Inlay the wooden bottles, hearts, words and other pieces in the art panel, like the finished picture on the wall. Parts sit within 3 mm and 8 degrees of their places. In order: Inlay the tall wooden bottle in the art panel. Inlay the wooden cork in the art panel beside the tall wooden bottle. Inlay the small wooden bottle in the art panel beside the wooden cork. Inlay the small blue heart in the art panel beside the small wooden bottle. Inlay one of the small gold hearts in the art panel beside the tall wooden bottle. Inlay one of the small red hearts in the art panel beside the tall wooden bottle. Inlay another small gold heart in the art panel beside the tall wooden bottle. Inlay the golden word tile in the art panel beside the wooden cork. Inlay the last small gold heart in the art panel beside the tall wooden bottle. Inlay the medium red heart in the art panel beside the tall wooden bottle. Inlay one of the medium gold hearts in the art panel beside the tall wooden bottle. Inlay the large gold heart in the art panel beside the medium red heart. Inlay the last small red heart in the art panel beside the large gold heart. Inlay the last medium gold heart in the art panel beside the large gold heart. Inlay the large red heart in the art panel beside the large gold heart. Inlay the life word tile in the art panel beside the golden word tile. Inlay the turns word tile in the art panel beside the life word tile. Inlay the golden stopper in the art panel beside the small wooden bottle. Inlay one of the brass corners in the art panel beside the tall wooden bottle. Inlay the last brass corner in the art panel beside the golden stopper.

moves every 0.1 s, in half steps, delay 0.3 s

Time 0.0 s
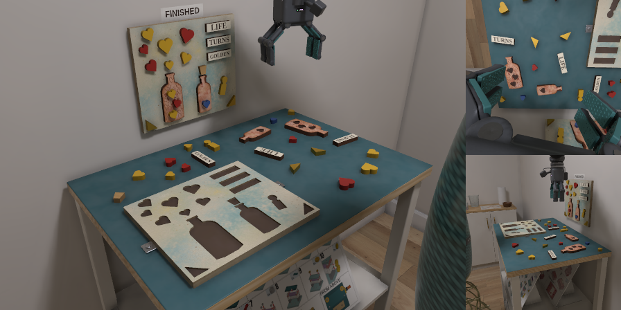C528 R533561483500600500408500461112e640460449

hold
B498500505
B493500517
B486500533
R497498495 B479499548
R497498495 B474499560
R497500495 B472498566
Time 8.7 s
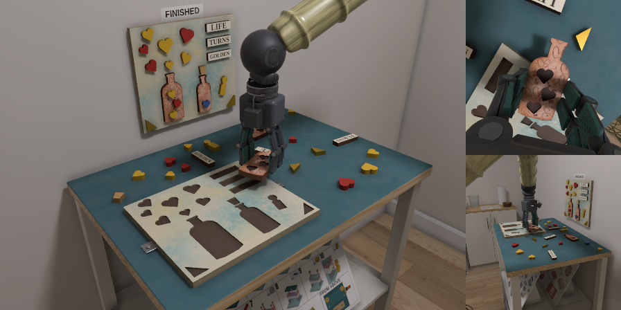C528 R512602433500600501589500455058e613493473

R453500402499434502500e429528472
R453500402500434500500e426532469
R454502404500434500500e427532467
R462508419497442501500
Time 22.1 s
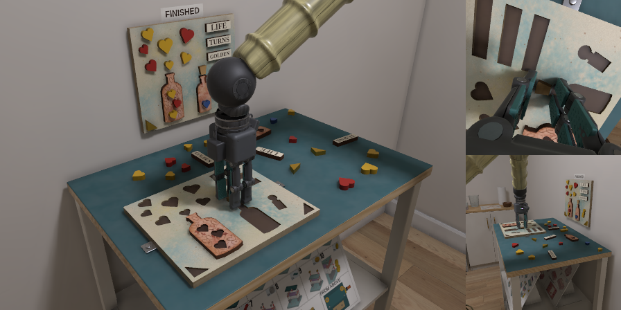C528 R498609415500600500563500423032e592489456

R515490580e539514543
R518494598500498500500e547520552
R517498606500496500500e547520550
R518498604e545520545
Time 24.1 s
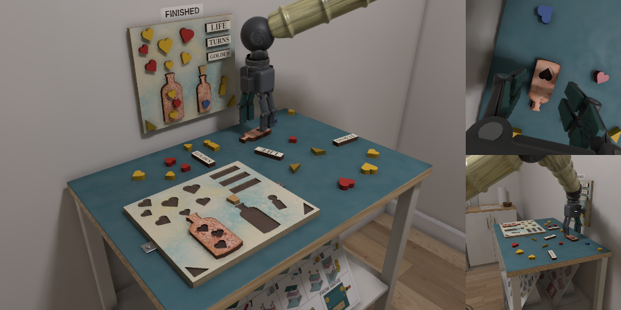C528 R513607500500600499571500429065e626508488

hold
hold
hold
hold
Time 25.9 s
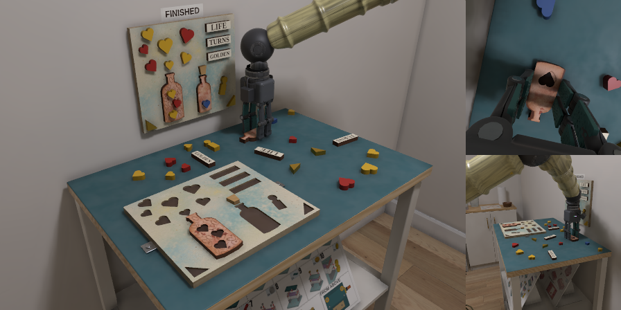C528 R513613500500600500571500429041e624510489

R497464468500524500500e502474486
R498472445500538500500e496460474
R496480417501544498500e486452464
R496488398501546498500
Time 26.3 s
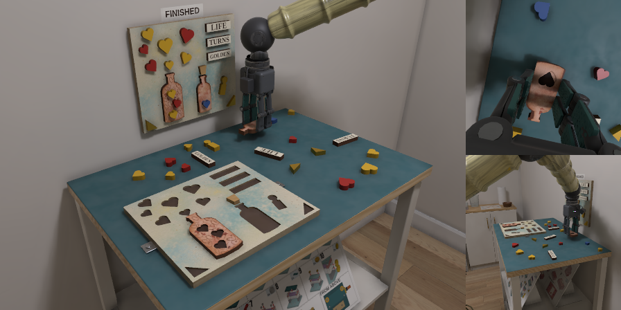C528 R513606498500600500567500425041e626507488

R496496392500546500500
R496498390498546499500
R496498390498548499500e471452445
R496500390500548500500e470454442
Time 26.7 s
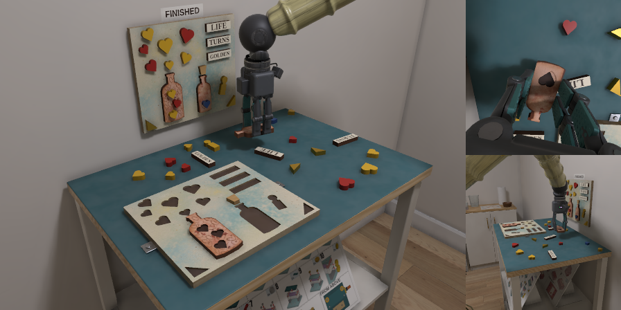C528 R512602479500600501538501407041e623496480

R496500392500546500500
R496498392497546501500
R496498390497548501500
R496498390500548500500
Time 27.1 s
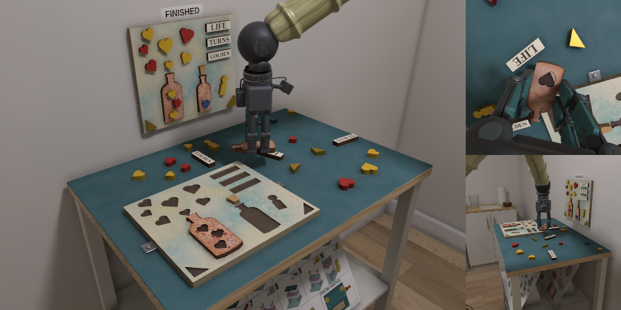C528 R512602455500600501502501400041e616485467

R494498391500546500500e462460415
R496500392498546499500e465466418
R498500393498546499500e465466410
R497502394498546499500e466468406
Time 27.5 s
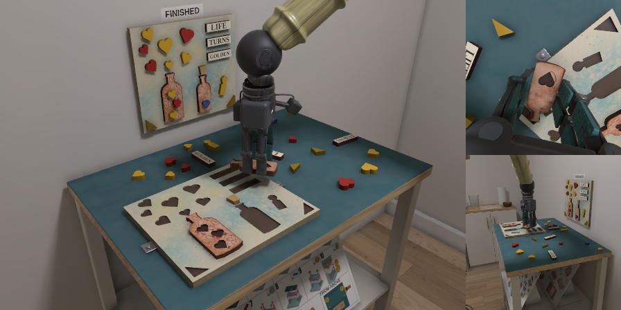C528 R511602431500600501466501406041e607474449

R496504411499546502500e472476414
R497508434499542502500e478484428
R499514462498528499500
R497516482498514499500
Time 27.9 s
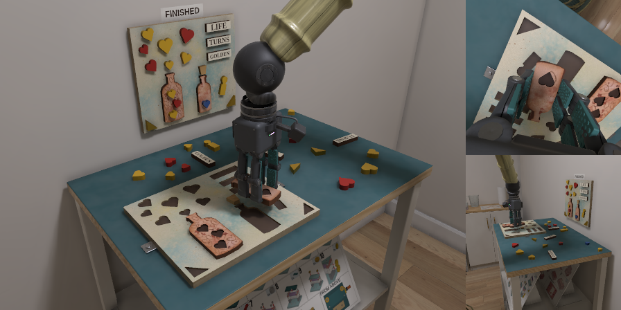C528 R510603407501600501435501424041e599466428

R498516493
R501512498
hold
R500502500
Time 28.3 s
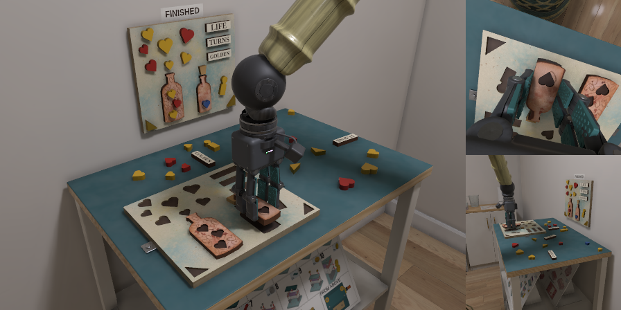C528 R509606400501600500422501437041e594464417

hold
hold
R501504503500502500500
R501510503
R501512503
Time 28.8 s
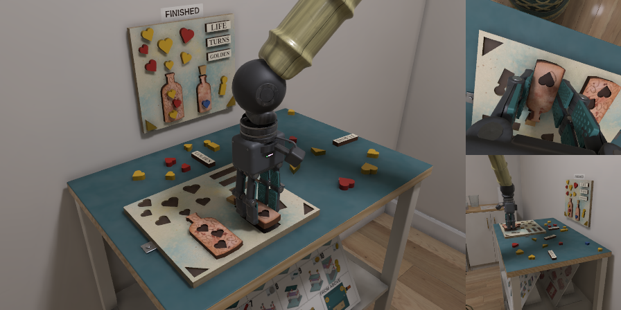C528 R510607400501600500423500437041e593465417

R500512500
R500512500499500502500
R500510500
R500506500
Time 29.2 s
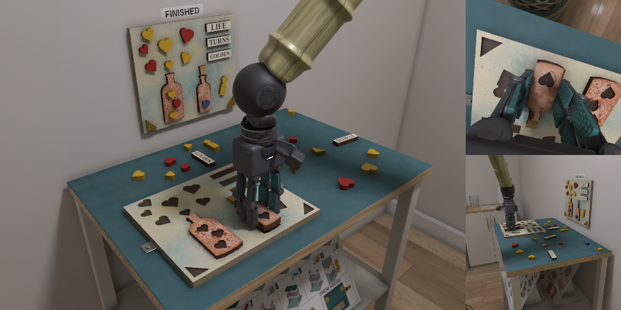C528 R510609400501600500422500437041e592465417

hold
hold
R501502498500500500510
hold
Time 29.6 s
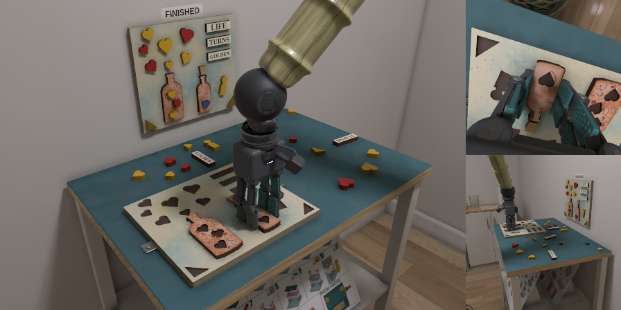C528 R510611400500600500422500437041e591466417

hold
hold
R500494500
R500482500
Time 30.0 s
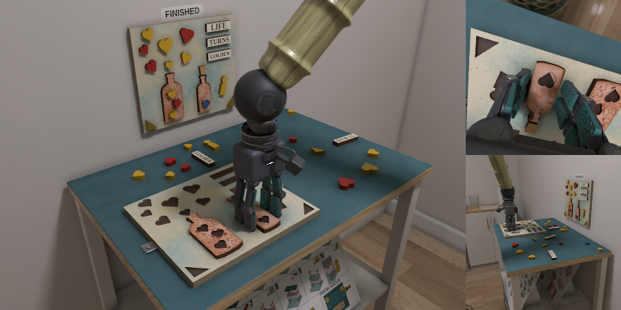C528 R510612400500600500422500437052e591466417

R501474503
R500474506500496500500
R502478521500490500489
R505482544500482500500
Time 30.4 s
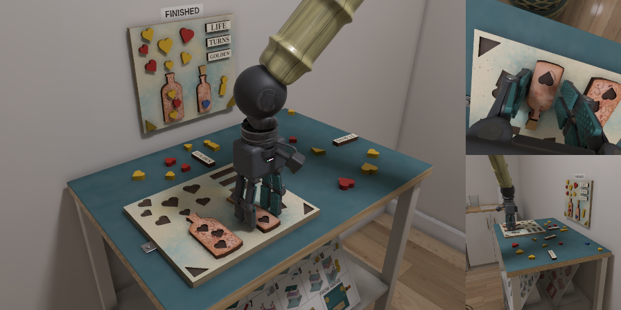C528 R510609400500600500422500437052e592466417

R508486568500478500500e529510568
R511492591500478500500e535516582
R514496605500480500500e538520581
R515498607501480498500
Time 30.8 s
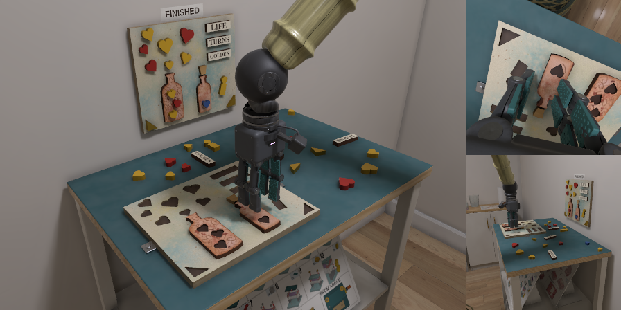C528 R511604407500600500429500430041e597464422

R515498607501478498500
R514500609502478501500
R514500609502478501500e541530571
R515500607503478499500
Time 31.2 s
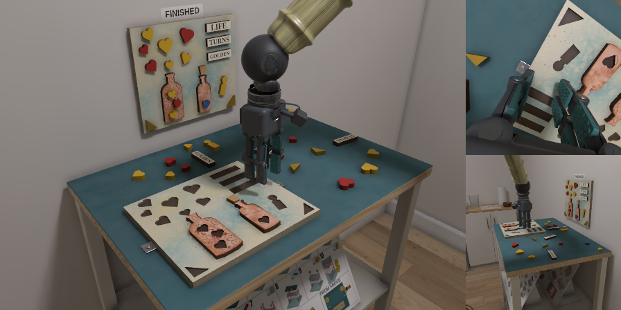C528 R514603430500600499441499419041e605469440

R513502607500478500500
R514500605500478500500
R515500607502478501500e537536557
R513500607502478501500e535538555
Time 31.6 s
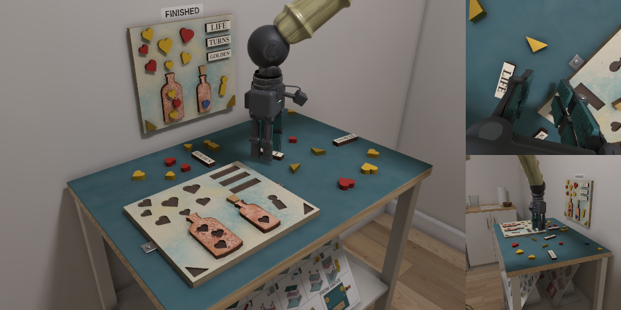C528 R517603457500600499458499409041e617477459

R513500607502478501500e533538550
R513500607503480499500e530538545
R513498607503480499500
R513500607502478501500
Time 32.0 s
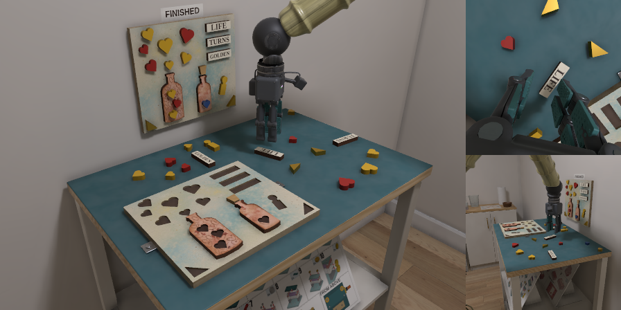C528 R520603478500600499472499404041e623484469

R513500607502478501500
R515502605500478500500e519544539
R512504596500478500500e516544536
R510508576502480501500e508536528
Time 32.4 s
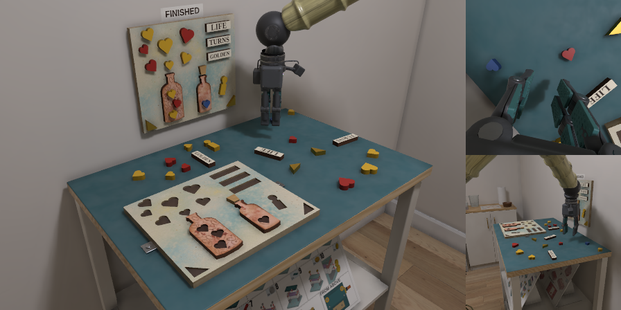C528 R524603502500600499488499401041e629493479

R505512550502482501500
R501516523502488501500
R500516508502492501500
R499514502
